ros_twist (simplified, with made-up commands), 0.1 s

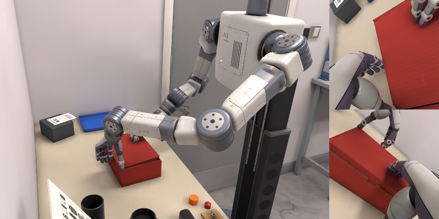R 403 -120 77, 22 4 -98, 96 16 22, 96, tips 15 -21 118, 21 116 119, 4 117 120, -12 116 116, -28 113 96. L 572 -5 77, -10 16 -98, -30 94 19, 84, tips 14 3 125, 22 -96 126, 4 -97 125, -12 -98 122, -28 -98 106. Base. Camera 754 904 710, -34 -84 -41, -93 36 4

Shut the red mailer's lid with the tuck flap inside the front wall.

right_twist: {linear: {x: -0.010, y: -0.001, z: -0.047}, angular: {x: 0.00, y: 0.00, z: 0.00}}
right_gripper: {position: 0.096}
right_thumb: {thumb_x: 0.000, thumb_y: 0.000, thumb_z: 0.000}
right_index: {index_x: 0.000, index_y: 0.000, index_z: 0.000}
right_middle: {middle_x: 0.000, middle_y: 0.000, middle_z: 0.000}
right_ring: {ring_x: 0.000, ring_y: 0.000, ring_z: 0.000}
right_little: {little_x: 0.000, little_y: 0.000, little_z: 0.000}
left_twist: {linear: {x: 0.000, y: 0.000, z: 0.000}, angular: {x: 0.00, y: 0.00, z: 0.00}}
left_gripper: {position: 0.069}
left_thumb: {thumb_x: 0.000, thumb_y: 0.000, thumb_z: 0.000}
left_index: {index_x: 0.000, index_y: 0.000, index_z: 0.000}
left_middle: {middle_x: 0.000, middle_y: 0.000, middle_z: 0.000}
left_ring: {ring_x: 0.000, ring_y: 0.000, ring_z: 0.000}
left_little: {little_x: 0.000, little_y: 0.000, little_z: 0.000}
cmd_vel: {linear: {x: 0.000, y: 0.000}, angular: {z: 0.00}}
